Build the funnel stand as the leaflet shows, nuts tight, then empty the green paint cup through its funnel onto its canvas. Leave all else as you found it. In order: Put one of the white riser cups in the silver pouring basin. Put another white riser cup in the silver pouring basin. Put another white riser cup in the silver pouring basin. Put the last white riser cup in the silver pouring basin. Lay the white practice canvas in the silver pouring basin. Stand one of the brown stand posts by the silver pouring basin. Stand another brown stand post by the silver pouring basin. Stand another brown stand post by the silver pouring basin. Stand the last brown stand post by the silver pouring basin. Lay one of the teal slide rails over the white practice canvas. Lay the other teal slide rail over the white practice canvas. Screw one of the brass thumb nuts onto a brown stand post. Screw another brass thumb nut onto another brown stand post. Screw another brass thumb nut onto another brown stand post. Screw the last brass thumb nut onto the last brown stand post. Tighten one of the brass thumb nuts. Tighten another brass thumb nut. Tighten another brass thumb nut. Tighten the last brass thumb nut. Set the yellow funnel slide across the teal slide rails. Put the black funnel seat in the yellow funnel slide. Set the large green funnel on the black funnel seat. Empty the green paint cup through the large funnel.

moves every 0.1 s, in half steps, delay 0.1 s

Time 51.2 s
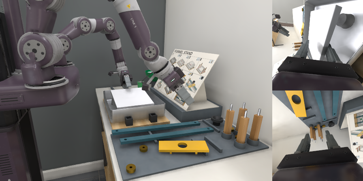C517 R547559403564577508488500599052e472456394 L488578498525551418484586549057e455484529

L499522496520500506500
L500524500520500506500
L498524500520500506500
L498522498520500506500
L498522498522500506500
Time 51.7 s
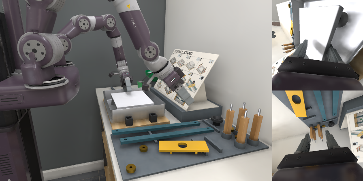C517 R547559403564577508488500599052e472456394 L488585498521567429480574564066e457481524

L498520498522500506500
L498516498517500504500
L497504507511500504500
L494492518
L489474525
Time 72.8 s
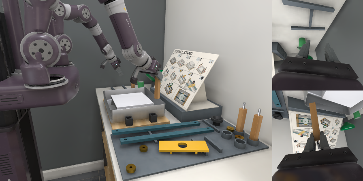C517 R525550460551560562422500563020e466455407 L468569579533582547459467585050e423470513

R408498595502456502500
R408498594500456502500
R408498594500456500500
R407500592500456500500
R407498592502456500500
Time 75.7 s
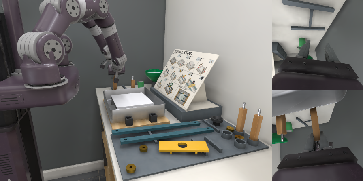C517 R464565524477559577404499472020e459473445 L468569579533582547459468585050e423470512

R498522498
R499530496
R499530496
R499530496
R499518496
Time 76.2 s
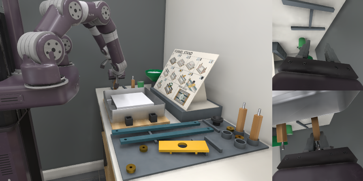C517 R464572524477559577404499472020e460478448 L468569579533582547459468585050e423470512

hold
hold
R499498496498500498531
hold
R500498498500500500500
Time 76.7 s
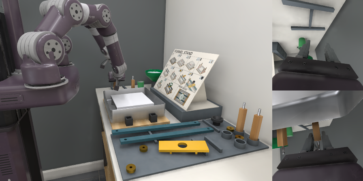C517 R464575524477559577404500472045e460480448 L468569579533582547459468585050e423470512

R498498498
R500486492
R504464479
R511444467
R519434457500504500500
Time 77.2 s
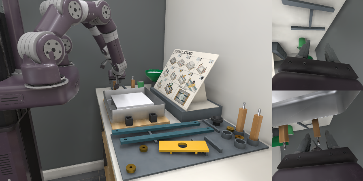C517 R465570522477559577404500472051e460477446 L468569579533582547459468585050e423470512

R539444445500512500500
R569466432500524500500
R590486425498534498500
R600498423498540498500
R604504422500542500500
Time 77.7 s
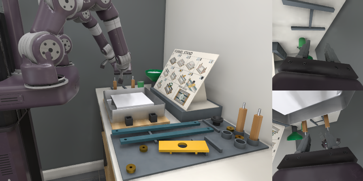C517 R481560506493560580400500491051e463465434 L468569579533582547459468585050e423470512

R606504420500542500500
R606504420500544498500
R605504418500544498500
R605502418500544498500
R605502416500544498500
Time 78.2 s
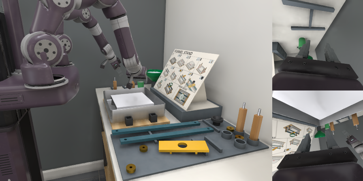C517 R509562485523560577404500529051e470464423 L468569579533582547459468585050e423470513

R605502416500544498500
R605502416502544498500
R605504416502544498500
R604504414502544498500
R602502415502542498500
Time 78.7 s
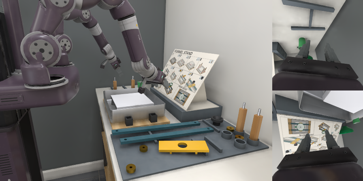C517 R536563464551559563422501563051e477466414 L468569579533582547459468585050e423470513

R602500413502540498500
R602500413501540496500
R602500413501540496500
R600502413501538496500
R600502413503536495500
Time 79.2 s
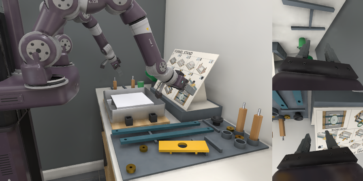C517 R563564442571557542448501586051e485472407 L468569579533582547459468585050e423470512

R600500413503536495500
R598500412501536494500
R594500414501536494500
R591498419501532494500
R576498433501524496500
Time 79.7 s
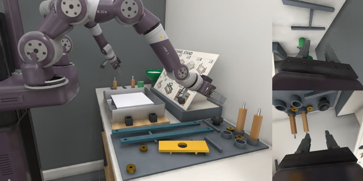C517 R588565420583553519477501597051e493481401 L468569579533582547459468585050e423470512

R555498449503516495500
R530498469503510497500
R511498483
hold
R500498498
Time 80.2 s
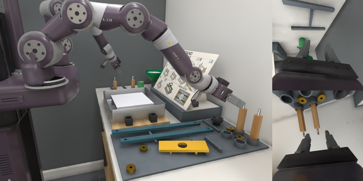C517 R599565411585551512487500599051e498488398 L468569579533582547459467585050e423470512

hold
R508506500
R523520503500500498500
R536532505
R540538506
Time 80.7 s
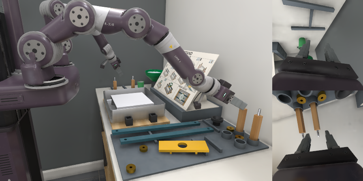C517 R602568412586551511487500599051e499492398 L468569579533582547459468585050e423470512

R538534504
R531528503
R519518502
hold
R500500498
